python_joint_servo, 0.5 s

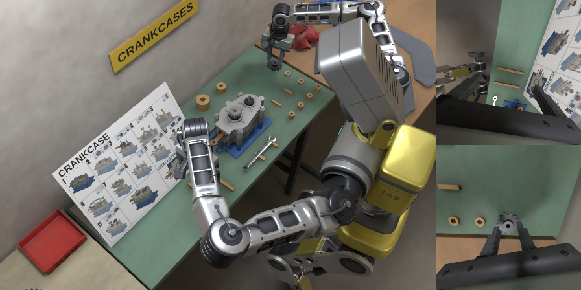R joints 89 64 -99 84 91 -79 -74, 471 -404 39, 0 0 -100, 100 7 0, 35. L joints 122 56 -112 110 108 -89 129, 407 247 192, 0 0 -100, 98 -19 0, 110. Torso joints 373. Base. Camera 40 769 1282, 28 -48 -83, -87 -50 0
right.servo_j([1.549, 1.121, -1.734, 1.467, 1.580, -1.386, -1.298])
right.gripper.move(0.035)
left.servo_j([2.135, 0.971, -1.952, 1.916, 1.892, -1.557, 2.259])
left.gripper.move(0.110)
torso.move(0.373)
base.move(0.000, 0.000, 0.000)

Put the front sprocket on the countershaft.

right.servo_j([1.506, 1.110, -1.740, 1.450, 1.569, -1.340, -1.301])
